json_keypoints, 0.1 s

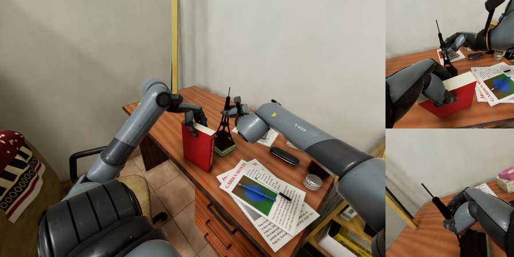R 588 427 220, 4 93 -37, 100 -4 0, 20, tips 17 28 123, 25 64 125, 6 66 124, -14 68 120. L 432 425 191, 9 -43 -90, -98 -19 0, 26, tips 16 -23 124, 25 -65 125, 6 -66 125, -14 -66 121. Camera 106 68 542, 52 63 -58, 77 -63 0
{"right": {"points": [583.7, 315.9, 265.1, 568.3, 428.0, 220.4, 608.6, 426.3, 220.4], "thumb": [16.5, 28.0, 122.9], "index": [25.0, 63.9, 124.6], "middle": [5.6, 65.8, 124.4], "ring": [-14.5, 67.7, 120.2]}, "left": {"points": [421.5, 476.2, 299.1, 409.5, 420.6, 191.0, 454.3, 429.4, 191.2], "thumb": [16.0, -23.1, 123.6], "index": [25.1, -65.1, 124.8], "middle": [5.6, -65.6, 124.8], "ring": [-14.3, -66.0, 120.7]}}

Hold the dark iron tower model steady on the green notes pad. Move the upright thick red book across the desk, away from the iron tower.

{"right": {"points": [583.8, 315.7, 265.1, 575.8, 427.5, 220.3, 601.2, 426.4, 220.3], "thumb": [20.7, 59.4, 109.6], "index": [23.1, 44.7, 116.9], "middle": [5.6, 53.8, 119.6], "ring": [-14.6, 65.0, 119.4]}, "left": {"points": [421.5, 476.0, 298.9, 416.7, 421.8, 190.8, 447.2, 427.7, 190.9], "thumb": [21.1, -60.2, 109.6], "index": [23.1, -45.9, 117.8], "middle": [5.6, -53.4, 120.6], "ring": [-14.3, -60.9, 119.0]}}
